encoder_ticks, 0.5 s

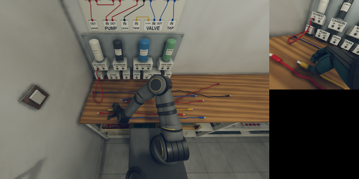R joints -5 53 48 132 31 -63 -8, 349 332 850, 16 48 -86, 98 3 20, 15, tips 13 27 103, 20 55 105, 5 55 105. Torso joints 572. Base. Head 0 52. Camera 15 160 1537, 61 0 -79, 0 -100 0
1994,2656,2598,3555,2396,1330,1952,15,13,27,103,20,55,105,5,55,105,572,0,0,2048,2047,2641

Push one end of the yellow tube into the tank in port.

1946,2713,2572,3511,2390,1299,1958,25,12,19,105,20,57,106,5,57,105,571,0,0,2048,2047,2641
